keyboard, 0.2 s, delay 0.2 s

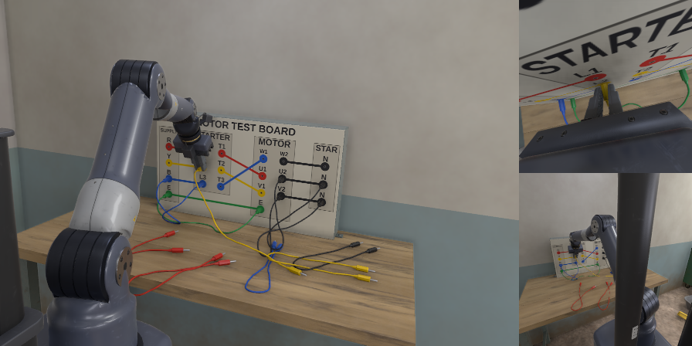R -173 324 1308, 18 84 51, 95 0 -32, 12. Base. Camera 503, 1 25 97, 100 -5 0

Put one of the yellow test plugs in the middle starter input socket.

> a1 r6 s4 z16
